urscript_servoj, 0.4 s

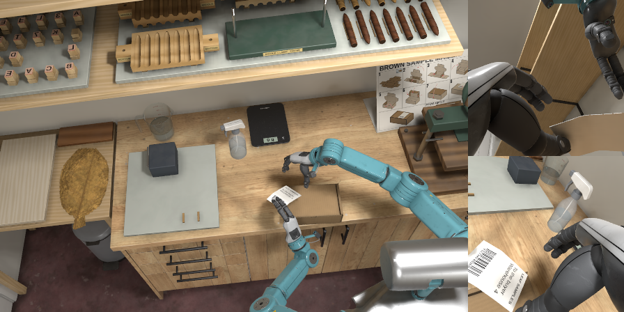R joints 79 3 -53 63 52 -79 36, 604 30 213, -15 22 -96, 96 28 -9, 87, tips 15 -4 124, 21 99 126, 4 98 126. L joints 45 25 -83 85 93 90 -58, 554 132 174, 99 9 6, 7 -11 -99, 52, tips 15 -13 125, 22 -80 125, 4 -79 125. Torso joints 384. Base. Camera -90 483 1676, 51 -17 -84, -43 -90 -8
servoj([1.3792, 0.0542, -0.9177, 1.0928, 0.9003, -1.3722, 0.6284]) # right
rq_move(23) # right
set_thumb([0.015, -0.004, 0.124]) # right
set_index([0.021, 0.099, 0.126]) # right
set_middle([0.004, 0.098, 0.126]) # right
servoj([0.7817, 0.4405, -1.4467, 1.4910, 1.6316, 1.5680, -1.0192]) # left
rq_move(118) # left
set_thumb([0.015, -0.013, 0.125]) # left
set_index([0.022, -0.080, 0.125]) # left
set_middle([0.004, -0.079, 0.125]) # left
set_torso([0.384])
set_base([0.000, 0.000, 0.0000])

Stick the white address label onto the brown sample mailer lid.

servoj([1.3772, 0.0564, -0.9184, 1.0967, 0.8983, -1.3715, 0.6307]) # right
rq_move(0) # right
set_thumb([0.015, -0.011, 0.123]) # right
set_index([0.021, 0.105, 0.125]) # right
set_middle([0.004, 0.104, 0.126]) # right
servoj([0.7807, 0.3981, -1.4461, 1.4162, 1.5890, 1.5996, -0.9109]) # left
rq_move(117) # left
set_thumb([0.016, -0.013, 0.124]) # left
set_base([0.000, 0.000, 0.0001])
